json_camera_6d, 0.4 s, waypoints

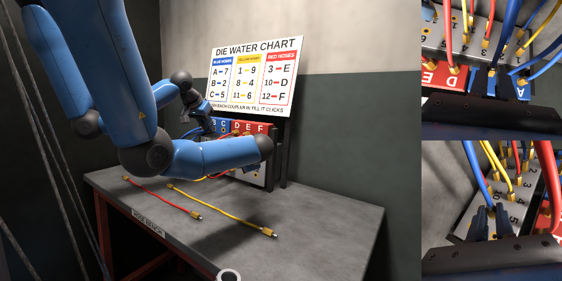R 105 78 828, -12 27 96, -33 -92 21, 18. L -8 -51 892, 39 64 66, -79 -14 60, 18. Base. Camera 384, 1 -97 -22
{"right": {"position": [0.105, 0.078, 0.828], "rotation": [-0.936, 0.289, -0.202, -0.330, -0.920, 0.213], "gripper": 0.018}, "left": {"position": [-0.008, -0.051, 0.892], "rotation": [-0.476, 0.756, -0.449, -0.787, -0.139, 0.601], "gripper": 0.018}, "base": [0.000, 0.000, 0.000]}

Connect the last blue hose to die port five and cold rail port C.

{"right": {"position": [0.105, 0.067, 0.852], "rotation": [-0.914, 0.326, -0.242, -0.365, -0.921, 0.137], "gripper": 0.000}, "left": {"position": [0.015, -0.046, 0.910], "rotation": [-0.524, 0.743, -0.417, -0.738, -0.152, 0.657], "gripper": 0.000}, "base": [0.000, 0.000, 0.000]}
